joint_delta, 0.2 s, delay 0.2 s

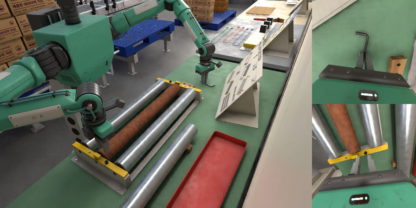R joints 105 79 -101 118 95 -93 146, 463 -424 986, -2 0 -100, 95 -30 -2, 22. L joints -66 144 34 88 116 -52 -1, 640 333 852, 1 0 -100, -57 -82 -1, 6. Torso joints 602. Base. Camera 855 -779 1517, -36 72 -59, 91 41 -6

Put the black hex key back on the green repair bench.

R461517485500461551548500 L498500501500501502501494 B500500500
